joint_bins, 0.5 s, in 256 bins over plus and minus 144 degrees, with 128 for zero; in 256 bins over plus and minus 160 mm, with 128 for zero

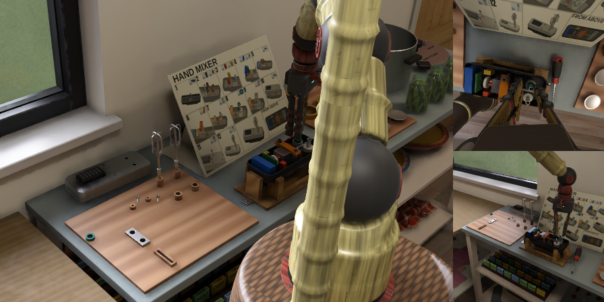R joints 51 54 22 55 0 49 -61, 514 -586 142, 1 0 -100, 18 -98 0, 27. Torso joints 377. Base. Camera -300 695 1038, 53 -64 -55, -75 -66 5

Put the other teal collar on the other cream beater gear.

122 119 133 137 128 123 134 52 128 128 128 128
